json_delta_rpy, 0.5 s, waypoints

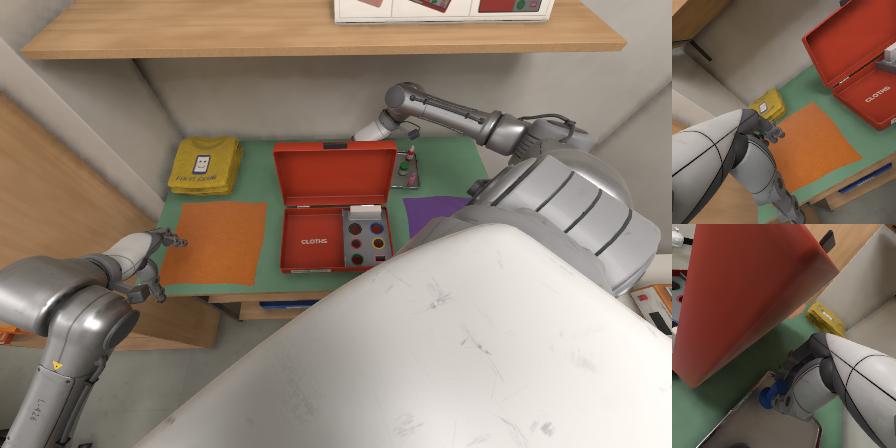R 502 -494 83, 0 0 -100, 48 88 0, 18, tips 16 33 134, 26 67 136, 7 68 135, -11 45 61. L 479 98 190, 0 0 -100, -81 59 0, 104, tips 9 10 133, 25 -112 135, 6 -113 135, -11 -113 131. Base. Head -40 60. Camera 107 -45 711, 39 -32 -86, -64 -77 0

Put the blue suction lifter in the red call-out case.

{"right": {"position": {"x": -54.4, "y": -50.1, "z": 41.0}, "rotation": {"roll": 1.6, "pitch": -1.1, "yaw": -2.9}, "grip": 0.03, "thumb": {"thumb_x": 1.0, "thumb_y": 14.0, "thumb_z": -4.0}, "index": {"index_x": -1.3, "index_y": -7.7, "index_z": -3.0}, "middle": {"middle_x": -1.0, "middle_y": -6.1, "middle_z": -2.0}, "ring": {"ring_x": 0.0, "ring_y": 0.6, "ring_z": -0.8}}, "left": {"position": {"x": -0.5, "y": 0.1, "z": 0.3}}}
